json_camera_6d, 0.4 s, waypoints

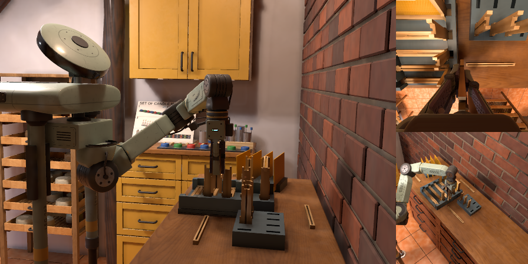R 56 109 1240, 0 99 12, -18 12 -98, 8. Base. Camera 411, 2 -99 -12
{"arm": {"position": [0.056, 0.109, 1.240], "rotation": [0.984, 0.027, -0.178, -0.180, 0.121, -0.976], "gripper": 0.008}, "base": [0.000, 0.000, 0.000]}

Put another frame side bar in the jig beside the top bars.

{"arm": {"position": [-0.024, 0.105, 1.279], "rotation": [0.983, 0.041, -0.177, -0.181, 0.117, -0.977], "gripper": 0.000}, "base": [0.000, 0.000, 0.000]}
